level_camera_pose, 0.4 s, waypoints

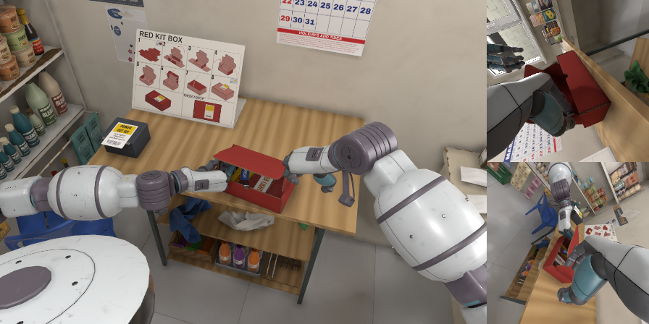R 180 686 590, 24 93 29, -87 6 49, 55, tips 22 20 153, 30 96 154, 6 96 154. L -49 802 761, 27 25 93, -96 1 28, 0, tips 22 -39 153, 30 -58 153, 6 -60 154. Base. Camera 1720, 1 72 69, 100 -2 0
R545671398524593529413506549055t500500500i500500500m500500500 L488701440527525593404501528000t500500500i500500500m500500500 B500500500

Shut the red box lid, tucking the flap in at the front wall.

R529669406513599501413511547055 L488701440527525593404502528000t503491498i500504498m500502499
